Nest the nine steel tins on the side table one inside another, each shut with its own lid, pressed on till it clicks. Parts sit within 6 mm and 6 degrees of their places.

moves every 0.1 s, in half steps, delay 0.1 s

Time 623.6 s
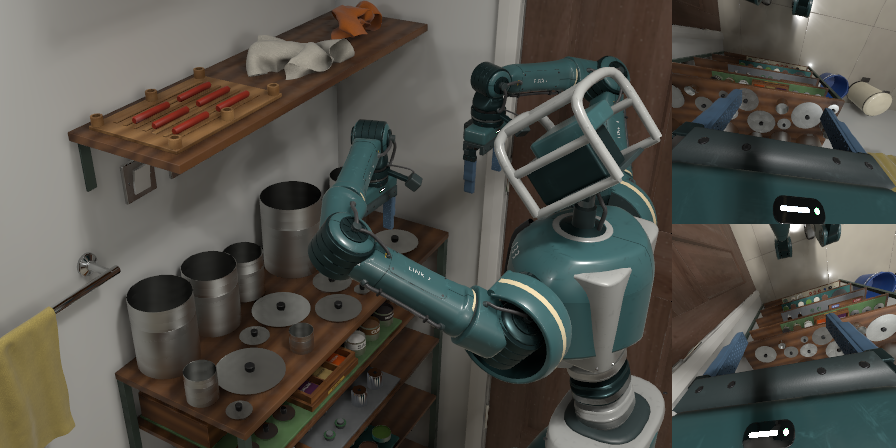C530 R571703641499600499440499420110e638663674 L513715602500600500440500420110e497673529

hold
B501501504
B505503514
B510505529
B514508543
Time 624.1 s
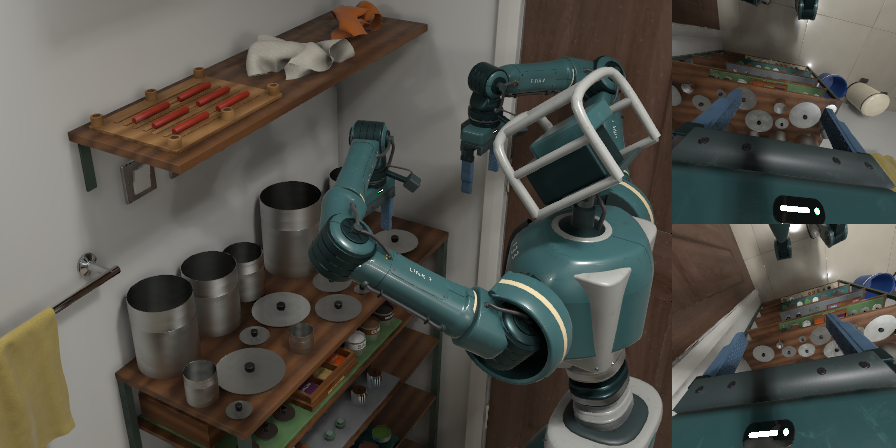C530 R568703640499600499442499418110e635663675 L511715600500600500442500419110e497673527

B518511556
B521514565
B523515571
B525516576
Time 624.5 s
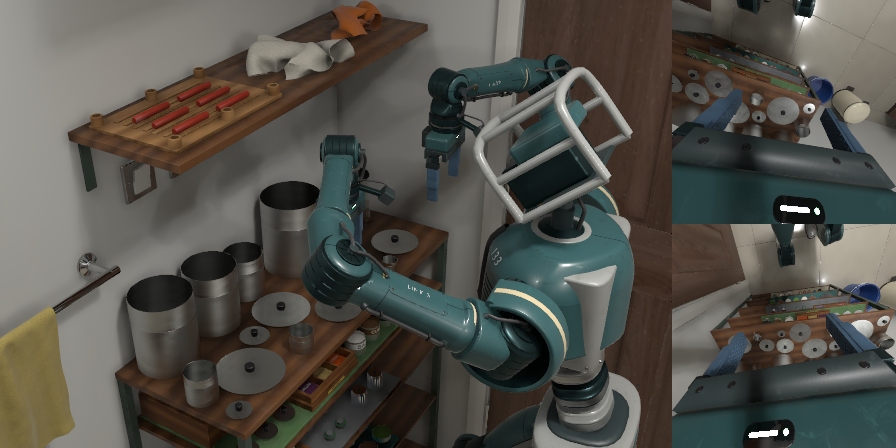C530 R543704632499600499459499409110e600663678 L494715580500600500459500409110e495673506

B525516577
B524515574
B522514569
B519512561
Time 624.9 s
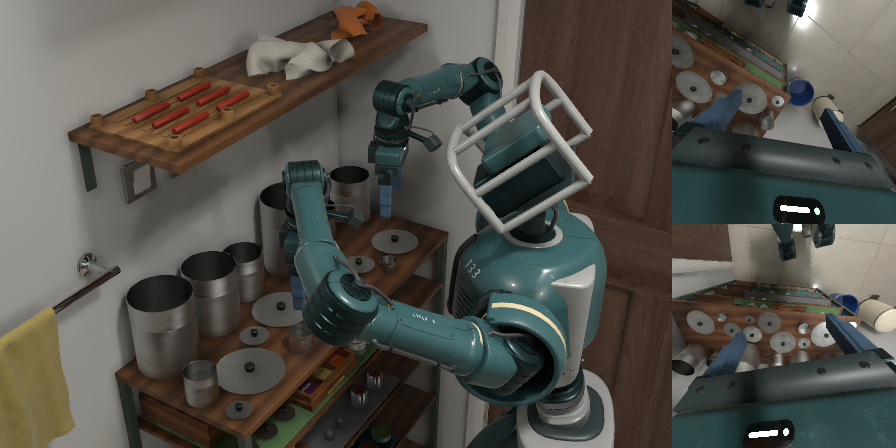C530 R520704618500600499478499403110e571663676 L482715559500600501477501403110e496673488

B516510550
B512507538
B508505524
hold
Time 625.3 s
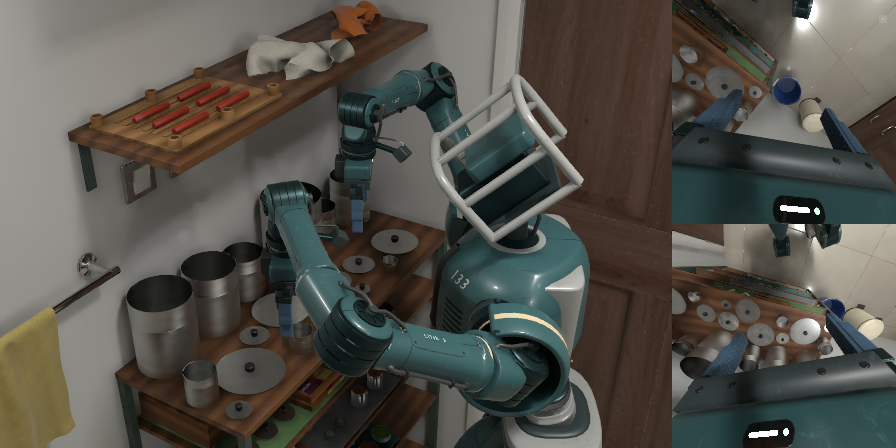C530 R505704606500600499491499400110e546663670 L476715542500600501491501400110e500673473

hold
hold
hold
hold
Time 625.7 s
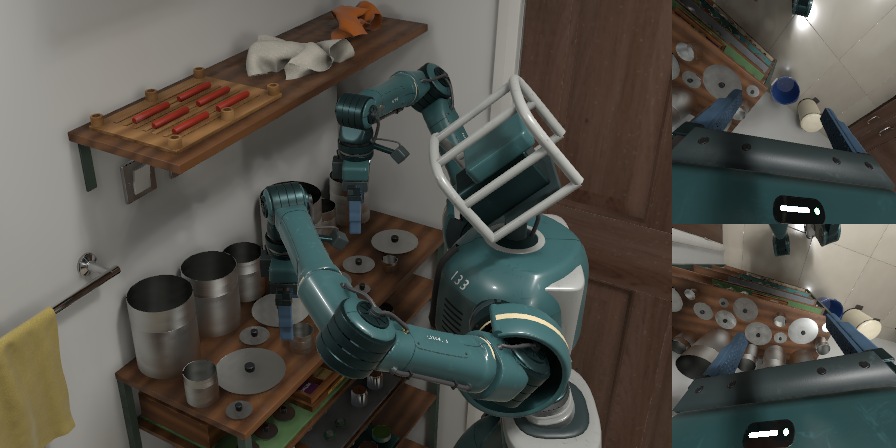C530 R505703606500600499492499400110e544663669 L476715541500600500491500400110e501673471

hold
hold
R500500502500502500460 L503500495
R501500514500516498460 L510500465
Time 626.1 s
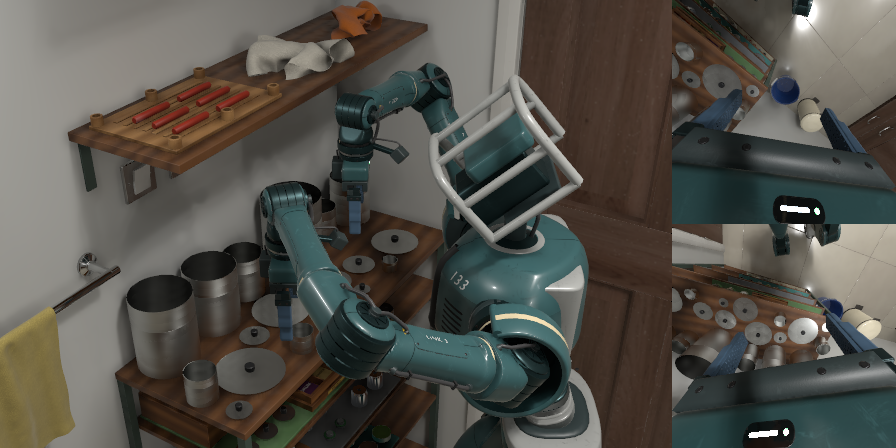C530 R505704606500600499491499400109e544663669 L476715541500600500491500400110e501673470

R503502528500534498460 L518500432
R505510544499556496460 L522500414
R505520554499572496460e537522532 L522500416
R506538556497584495460e531538540 L513498447
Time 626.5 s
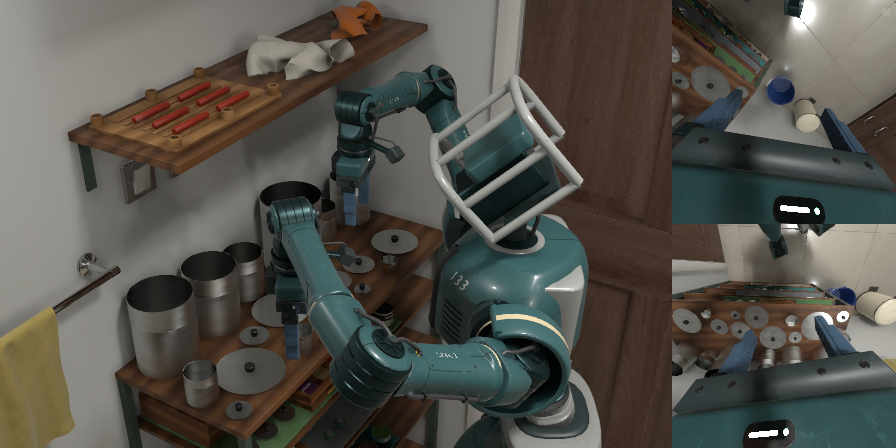C530 R505705612501600498462499407077e546665672 L479715527500600501491501400110e506676460

R506552550497588495463e525550543
R504562550497590495500e520564547 L500500500
R504562548497588497500e525566543
R503562545496590499500e531570540
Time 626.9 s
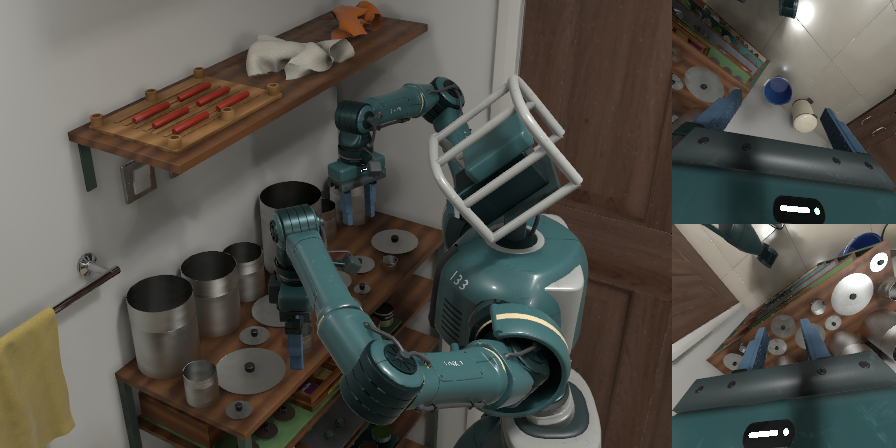C530 R506718624503600493411499455036e554679683 L480715523500600500491500400110e509678454

R505562544496590499500e534574537
R505562544494590500500
R505564544494592500500
R505564544494590501500
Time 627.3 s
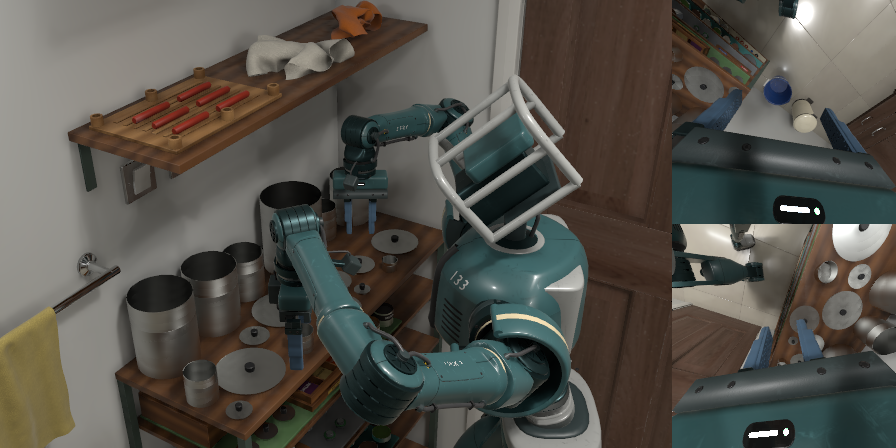C530 R507729633498599488401499510035e559691689 L480715523500600500491500400110e509678455

R503562545496590501500
R503562545496590501500
R505562544497590503500
R505562544497590505500
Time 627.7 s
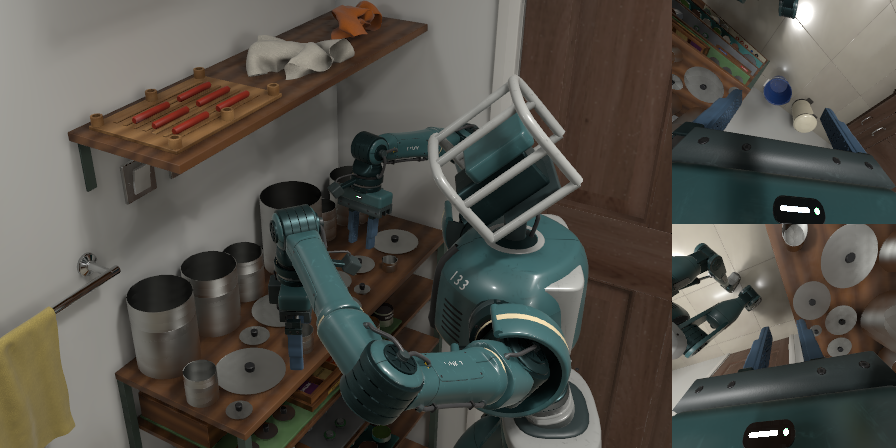C530 R508743642490599488427501569035e569707692 L480715523500600500491500400110e509678455

R505564544497590505500
R505564544499590504500
R505562544499590504500
R505562544501590506500e539520490
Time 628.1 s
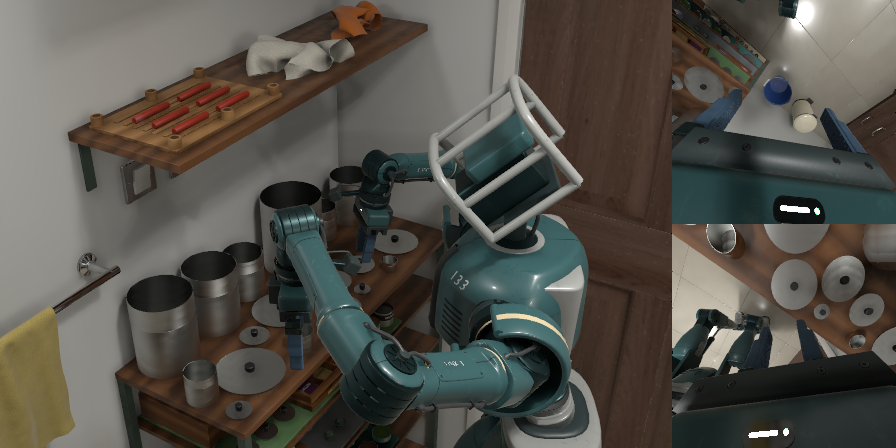C530 R509756651482598496484501599035e580721691 L480715523500600500491500400110e509678455

R504562542501588506500e533504494
R505564544501590506500
R505564544503590505500
R504560542503588503500
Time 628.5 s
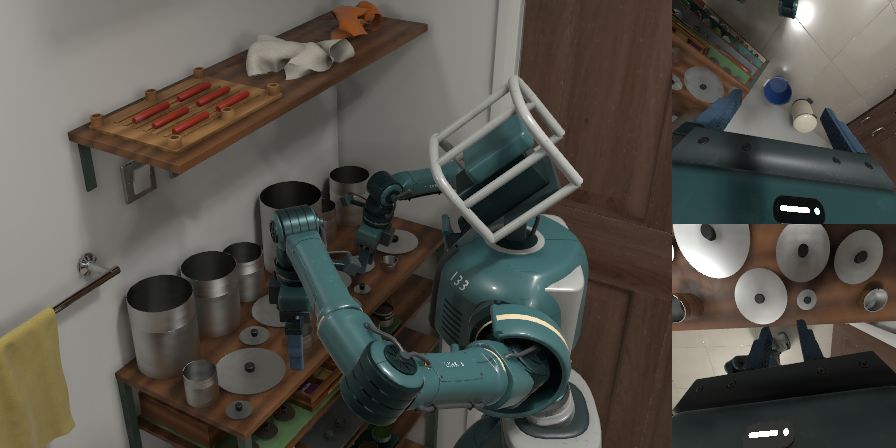C530 R510770661480598509548501588035e587723690 L480715523500600500491500400110e509678455

R503556538503582503500e483474506
R502546531503566503500e481476507
R503534520502546501500e479480505
R502518510502526501500e486488503
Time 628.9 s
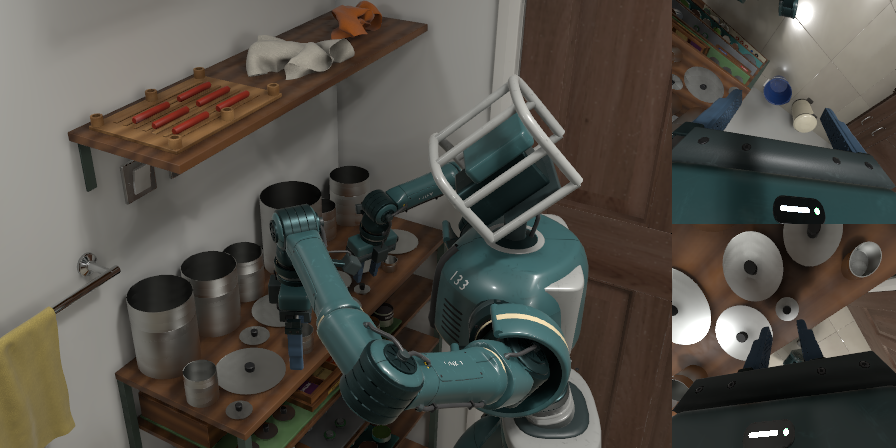C530 R510781668486597520586501552035e585719691 L480715523500600500491500400110e509678455

R501506504
hold
hold
R495514512
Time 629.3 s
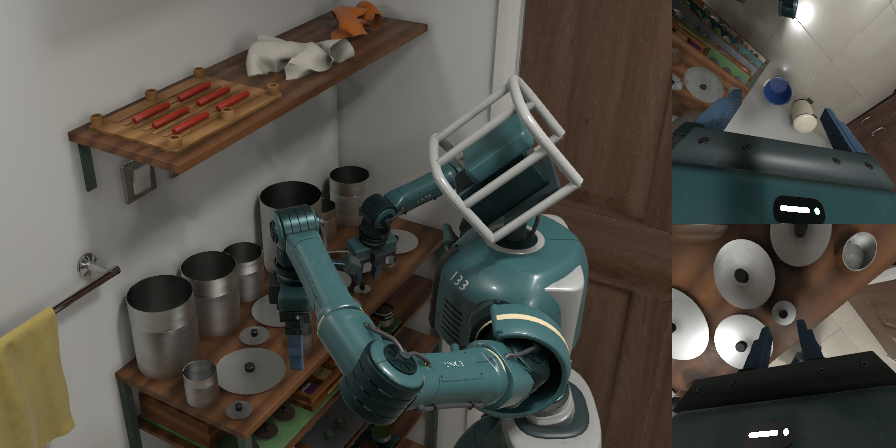C530 R510782669487597522589501545035e583718691 L480715523500600500491500400110e509678455

R491528523500500500497
R492536525
R492534518500500500496
R496528509
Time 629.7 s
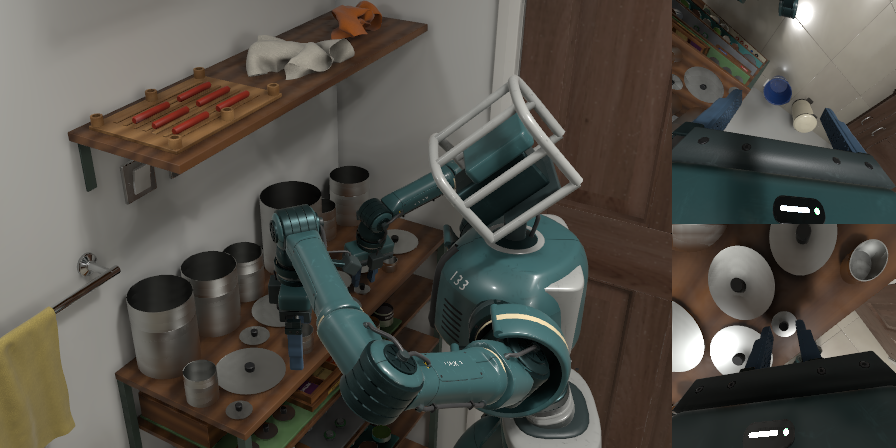C530 R509788673488597522589501545029e582717691 L480715523500600500491500400110e509678455

R499520502
R500510500
hold
hold
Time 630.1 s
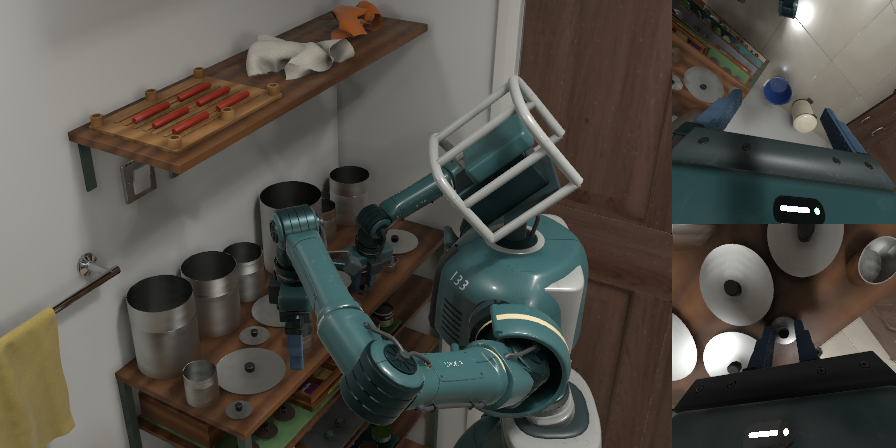C530 R508792674488597522589501545028e580717692 L480715523500600500491500400110e509678455

R500500500500500500472
hold
hold
hold
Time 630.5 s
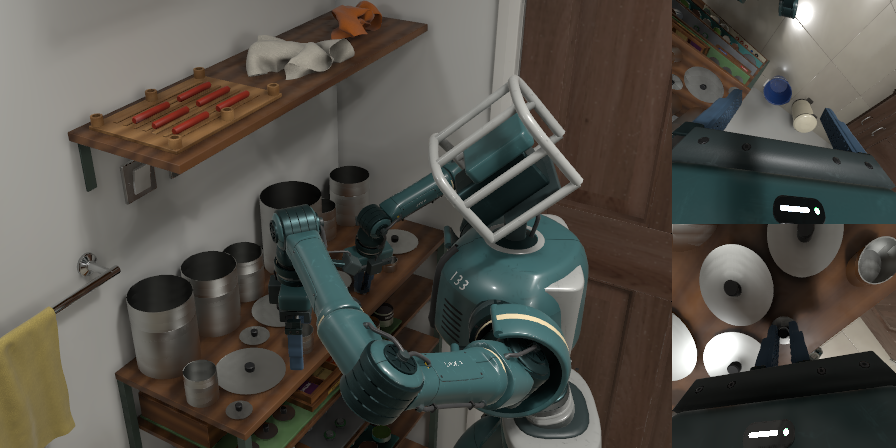C530 R508791674488597522589501545013e581717692 L480715523500600500491500400110e509678455

hold
hold
R500490500500498500500
R500474502500492500500
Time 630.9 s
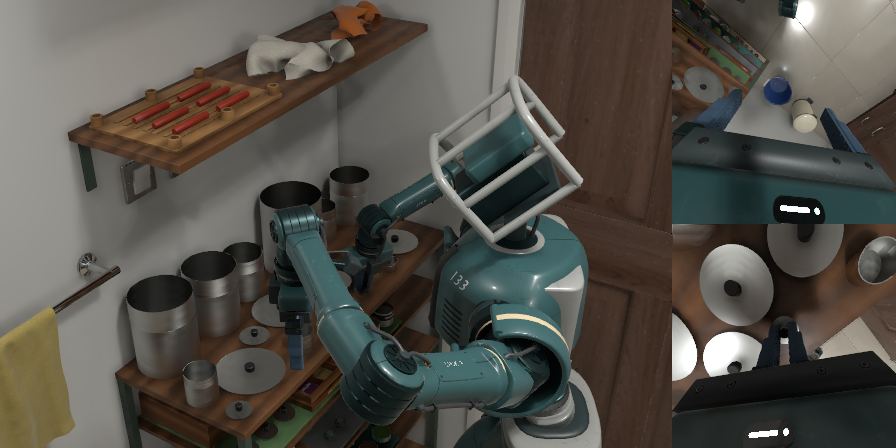C530 R508791674488597522589501545012e581717692 L480715523500600500491500400110e509678455

R508464508500484500500
R521464519500474500500
R533472531500466500500
R536482536500462500500
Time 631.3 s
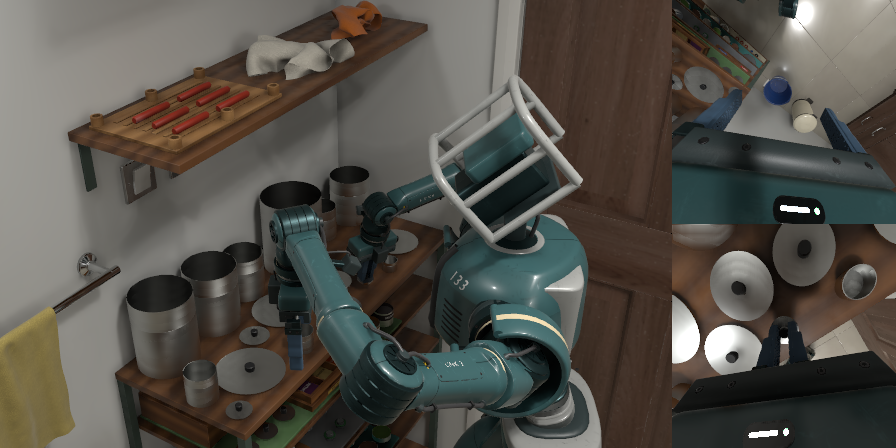C530 R511784676484597520582501557012e588719690 L480715523500600500491500400110e509678455

R539488540500460500500
R541492541502460500500
R541494541502462500500
R541496539502464500500
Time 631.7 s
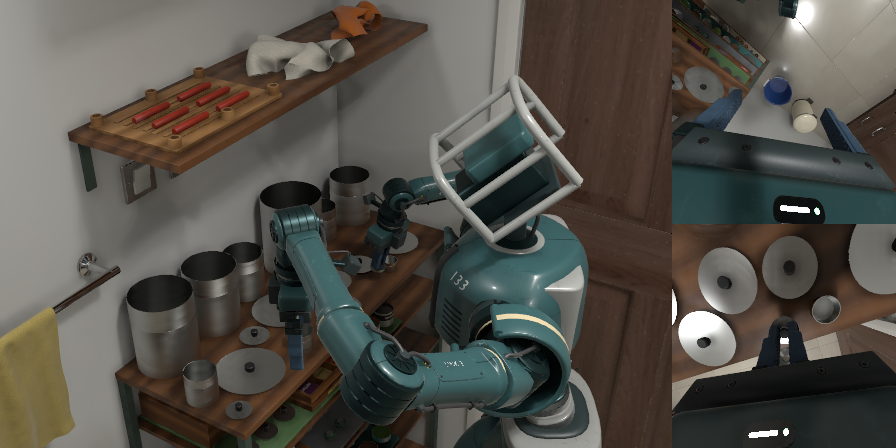C530 R519782684479596515562501578012e604721684 L480715523500600500491500400110e509678455

R535496534500468500500
R527498526500474500500
R517500516500484500500
R506500509
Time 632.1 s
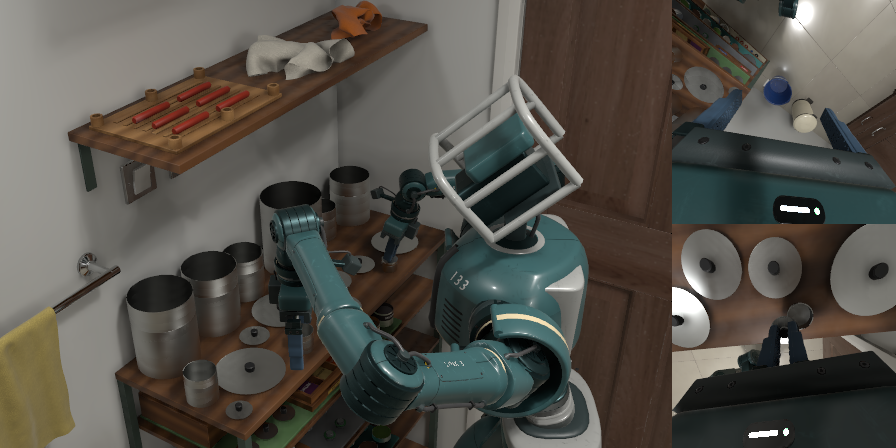C530 R526781691476596511545501589012e614721679 L480715523500600500491500400110e509678455

R500500502500498500500
hold
hold
R502504510495500487500
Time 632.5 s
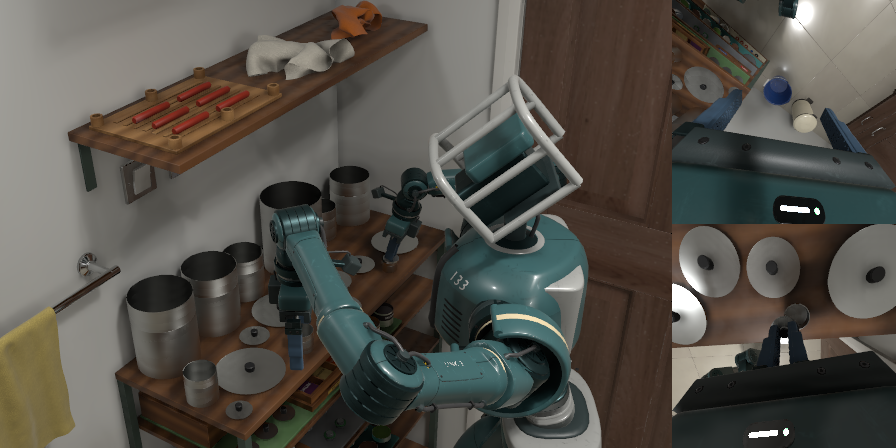C530 R526781692475596510543501590012e614721678 L480715523500600500491500400110e509678455

R503508520487500474500
R502512526483500467500
R502514524486500470500
R498512517493500481500
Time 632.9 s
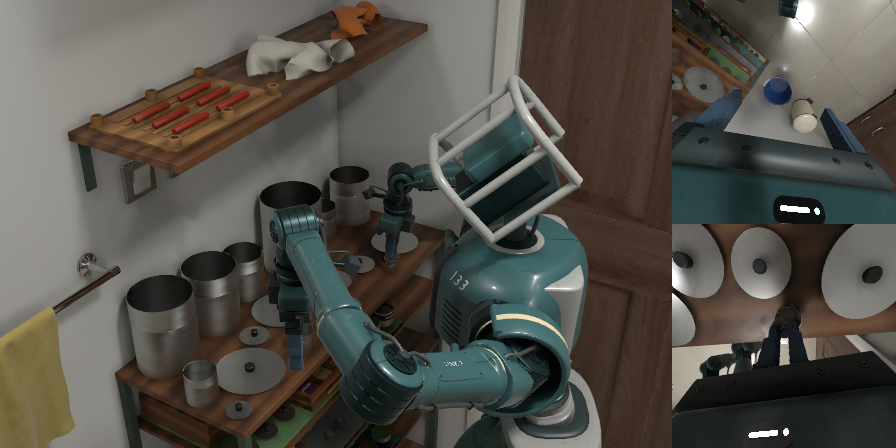C530 R527783696492600502543502590012e607719683 L480715523500600500491500400110e509678455

R494510510498500492500
R491506504
R491504504500500502500
R493504504505500511500e515512492
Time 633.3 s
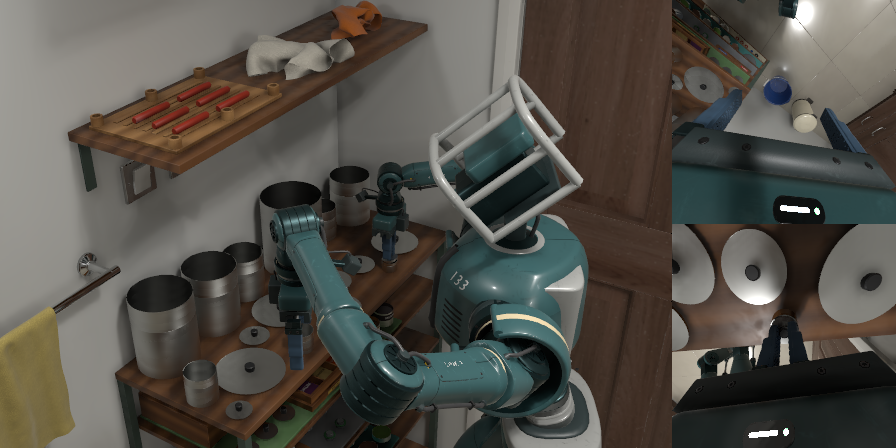C530 R526785697498600500543501590012e600717686 L480715523500600500491500400110e509678455

R496506501510500522500
R501508498514500530500
R503508497516500531500
R500506498510500522500
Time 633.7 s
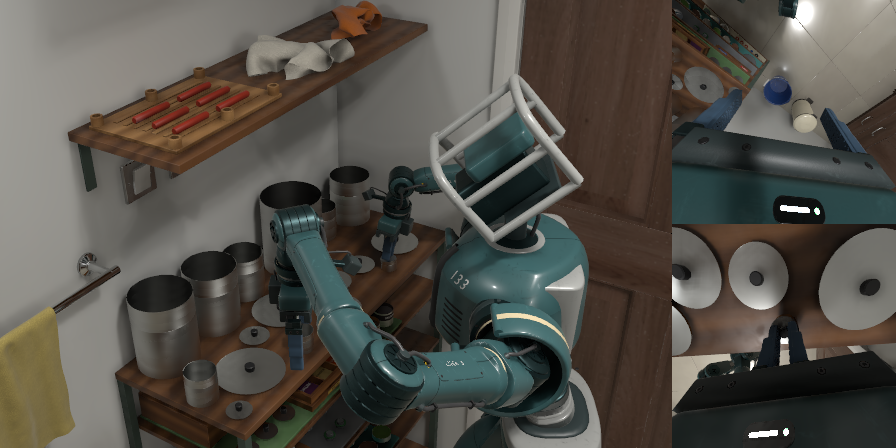C530 R525786698482598507543501590012e606719683 L481715523500600500491500400110e509678455

hold
R498504500
hold
hold
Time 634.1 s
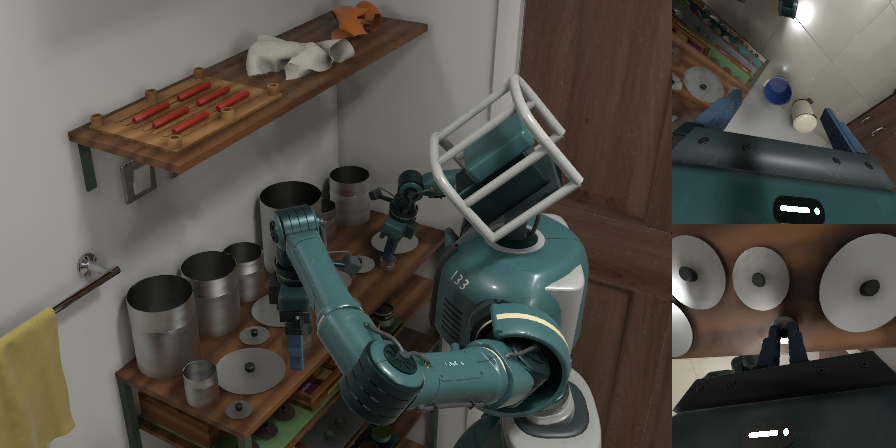C530 R525786698476596510543501590012e612720680 L480715523500600500491500400110e509678454

R500506500
R500508500
R500510500
R500514500500500498500
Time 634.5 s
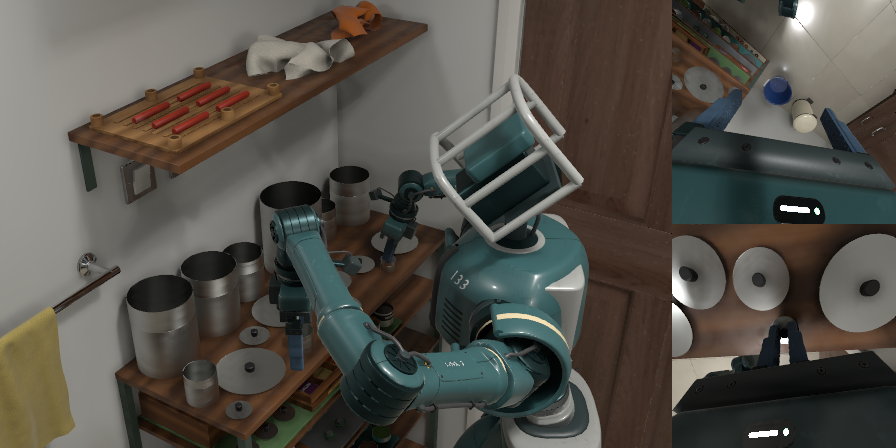C530 R525786698475596510543501590012e612720680 L481715522500600501491501400110e509678454

hold
R498510500
R500506500
R500496500500500500500
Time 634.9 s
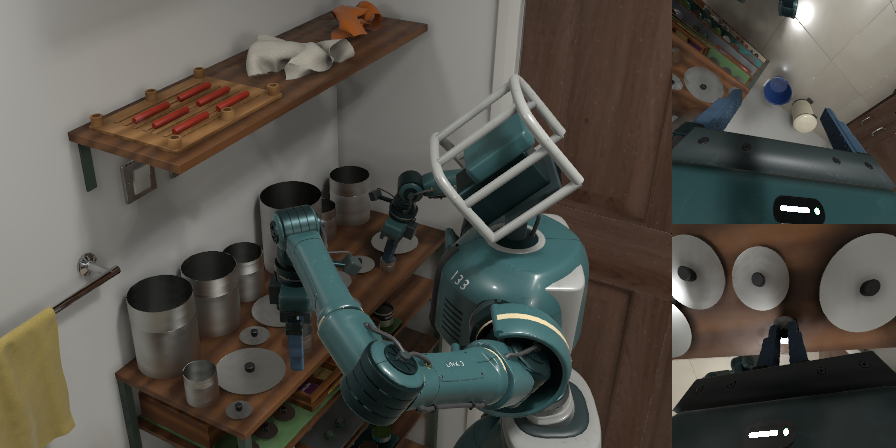C530 R525786698476596511543501590012e611720680 L481715522500600501491500400110e509678454

R500478500
R497460495500498500500e503504497
R484454477500492500500
R468458456500486500500
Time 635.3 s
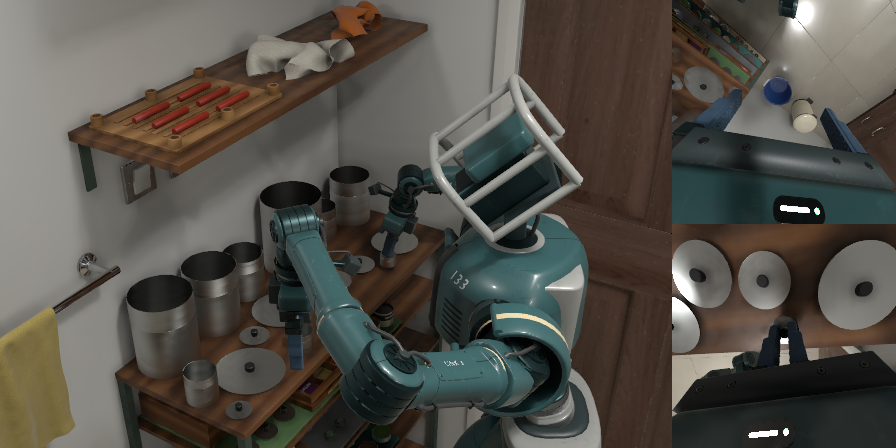C530 R525781697476596510542501591012e612720680 L480715523500600500491500400110e509678455

R455462435500482500500
R447466423500480500500
R444470415500478500500e446498530
R443476411498476500500
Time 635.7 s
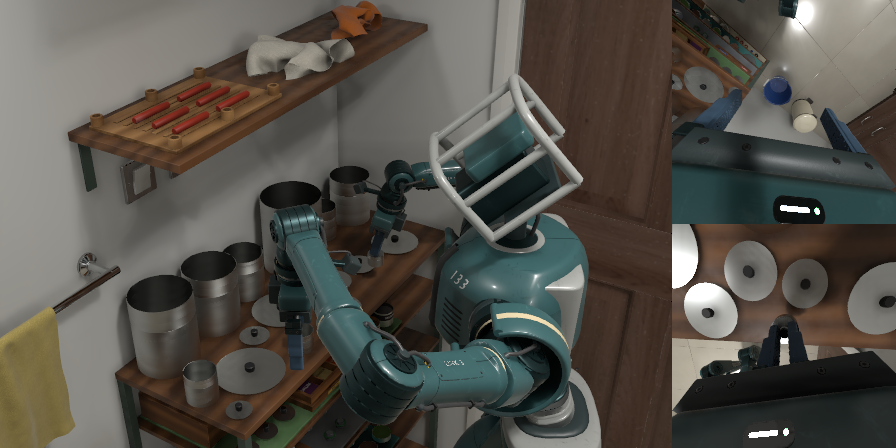C530 R515773683474596507530501595012e606719683 L480715523500600500491500400110e509678455

R441482412498476500500
R441486412500478500500
R441494412500478500500
R440498410500478500500
